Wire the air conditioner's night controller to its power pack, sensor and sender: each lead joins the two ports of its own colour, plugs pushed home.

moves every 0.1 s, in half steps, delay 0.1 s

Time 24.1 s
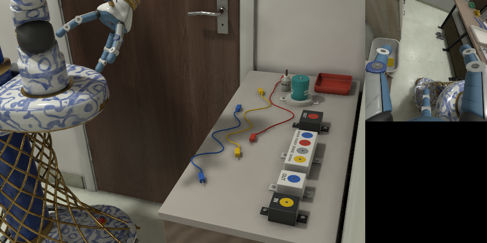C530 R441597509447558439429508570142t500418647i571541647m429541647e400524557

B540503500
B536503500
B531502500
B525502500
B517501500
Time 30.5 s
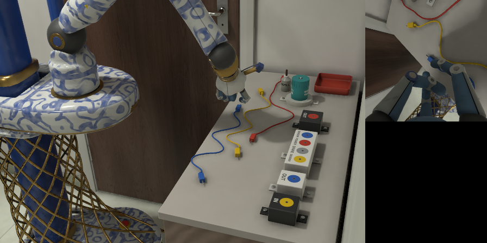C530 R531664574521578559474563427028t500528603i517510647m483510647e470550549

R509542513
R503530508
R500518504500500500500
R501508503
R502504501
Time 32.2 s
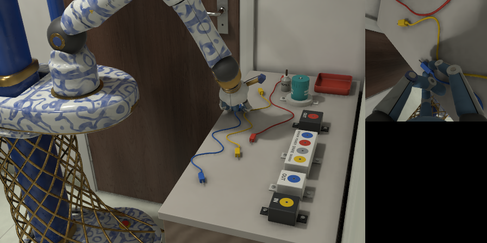C530 R533674577521578559475563427022t500528602i510505645m484509647e475557548

Ri487495492
Ri486497492
Ri487499493m511498495
hold
hold
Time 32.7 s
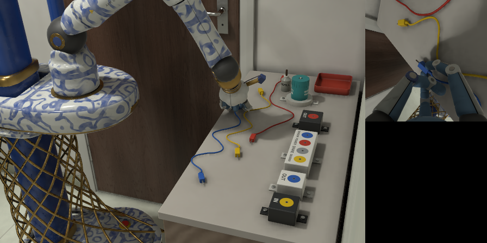C530 R533674577521578559475563427020t500528603i509501643m484504645e475557548

Rt500499497
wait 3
R501472498498500499500
R502446495497496497500
R504440491489488491500
R508446488481482485500
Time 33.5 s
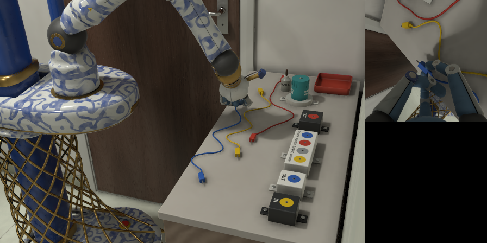C530 R533668577521578559476562426019t500527600i509501643m484504645e473553549

R511456485476478480500
R513464480476478480500
R515470476474480480500
R516476474474480480500
R516482474474480480500
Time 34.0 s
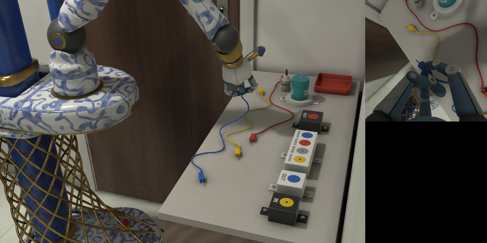C530 R536657571526585546501547412019t500527600i509501643m484504645e466544554

R517486472473482481500
R517488472471482481500
R519490471472482479500
R518492471472484479500
R518494471471486481500
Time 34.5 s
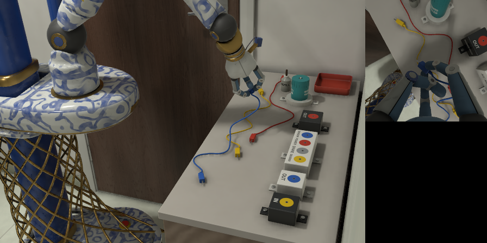C530 R541653563536589529524521405019t500527600i509501643m484504645e462541556

R518494471470486480500
R520496470470486480500
R518496469469486482500
R519496467469488482500
R521496468469490482500
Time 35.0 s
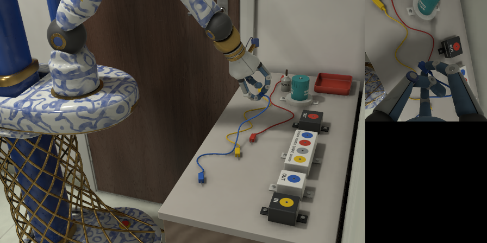C530 R547652554549586510538489408019t500527600i509501643m484504645e460539556

R520498465468490483500
R523498464465490484500
R525498463465490484500
R526498461465492486500
R526498457464494488500
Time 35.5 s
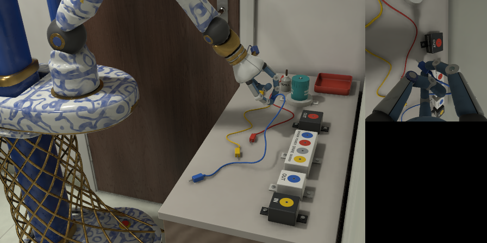C530 R554651544562578491543456421019t500527600i509501643m484504645e462541553

R529498456463494490500
R532496453462494492500
R536496450462496496500
R539498447461496498500
R539510447464496501500
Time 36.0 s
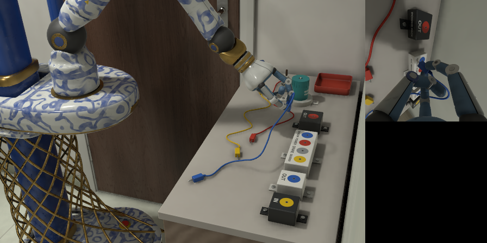C530 R562650531569566470543429444019t500527600i509501643m484504645e468546558

R538520449470498504500
R532526464479500502500
R522526479489500500500
R511516490496500500500
R503506497
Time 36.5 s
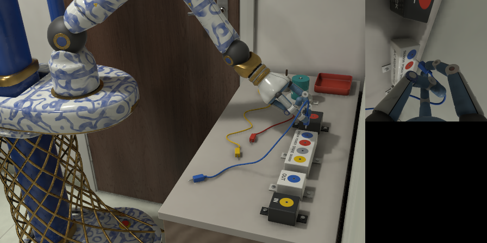C530 R571655520569558457545419462019t500527600i509501643m484504645e478556563

hold
hold
hold
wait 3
R499506502
R500514504497500501500
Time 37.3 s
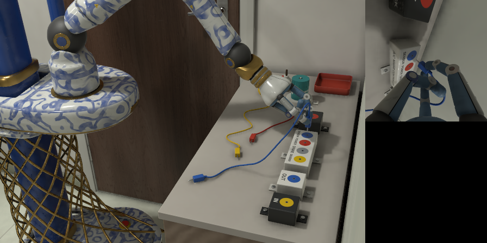C530 R572656519569558457545419463019t500527600i509501643m484504645e479557563

R501514503
R501510503
R500508500
R500506500
R500506500
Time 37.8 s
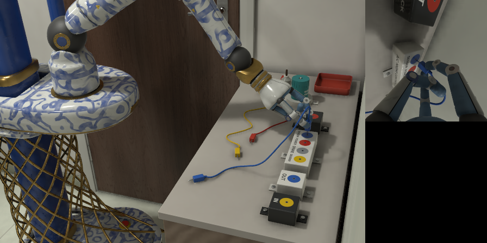C530 R572659520568558456546419464019t500527600i509501643m484504645e480560563

R500504500
R500502500
hold
hold
R500504500
R500510500
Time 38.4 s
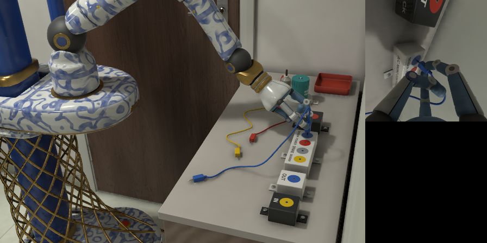C530 R572660520568558456546419464019t500527600i509501643m484504645e481560563

R500514500
R499516502
R499516502
R498518499e502508486
R500516500e502508486
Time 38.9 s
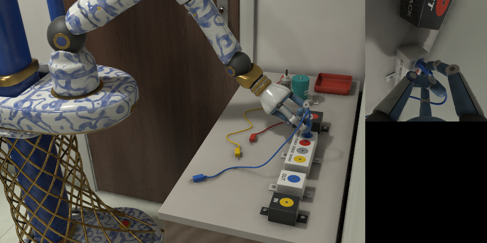C530 R572663520568558456546419464019t500527600i509502643m484506646e482562563

R500514500e503508493
R500514500e503508497
R501512498e503508497
R501510498e503506497
R501510498e503506497
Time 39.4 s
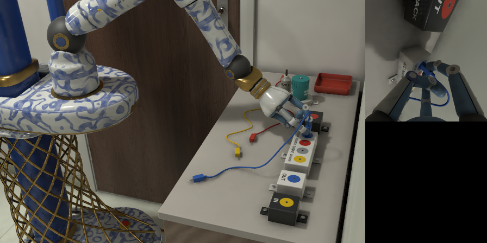C530 R572665520569558456545418464020t500527600i509504643m484509646e482564561

Re503504499
hold
hold
hold
Rt500500498i505503499m501500500
Rt500500499i506503499
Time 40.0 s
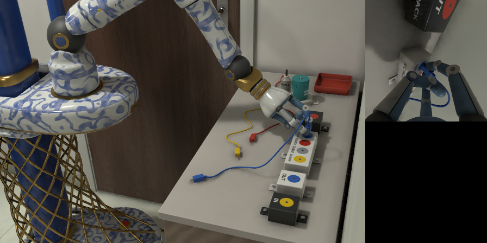C530 R572665520569558456545418464020t500527600i509504643m484509646e482564561

Ri506503499
Rt500500501i506503499
Ri506504500m501499499
Rt500501502i504502501m502498499
Ri502501501
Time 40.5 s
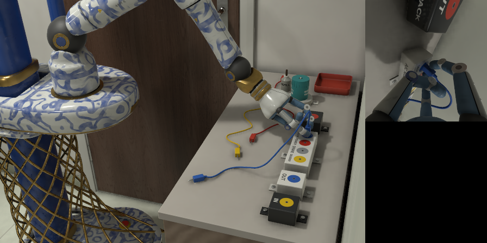C530 R572666520568558456546419464027t500527599i516508641m484509646e483564561

Rt500501502m503498498
Rt500500502
Rm504498498
Rt500500501m504499499
hold
R497498503m504499500
R478486510500498500500m504499500
R460474515501496503500m504499499
R447464505501488513500
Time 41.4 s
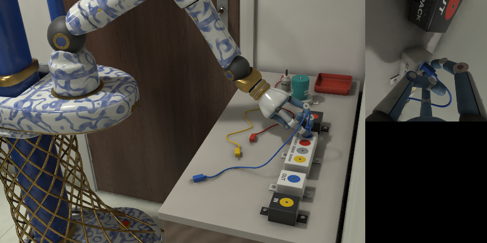C530 R570665521569558456546419464028t500528603i518509642m484509647e481562560

R446466489501480522500i499500502m499500500
R450472471503476528500i498500502m497501501
R456478461502476529500i497500502m496501501
R461484456499476530500i498500502m497501501
R462488457499476530500
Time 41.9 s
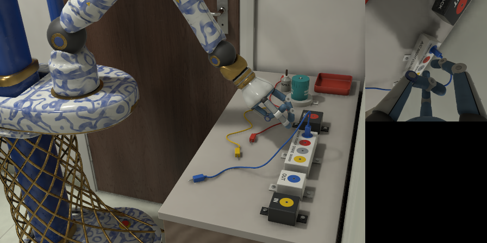C530 R557658518563571468566430473027t500528602i517509644m485508646e470549554

R463490459499478530500i500500502m499501500
R464492464499478530500
R462492468499480532500
R462492468499482532500
R462494472499482532500
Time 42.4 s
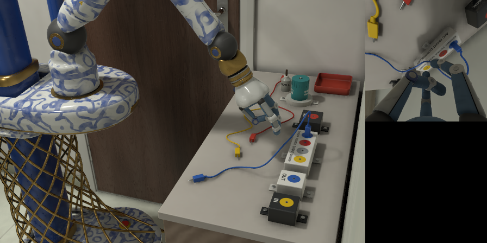C530 R546655508546586479587451490028t500528602i517509647m484509646e465545547

R461496474499482532500
R459496475498482534500
R459496475498484534500
R458498477498486534500
R455498478497486536500
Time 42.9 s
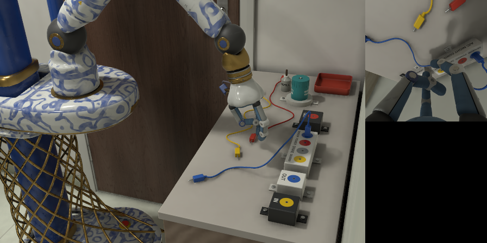C530 R535654500521596483598480507028t500528602i517509647m483510646e465547545

R454498481497488536500
R453498483497490536500
R451500482497490536500
R449504482499492537500
R444512484501494538500
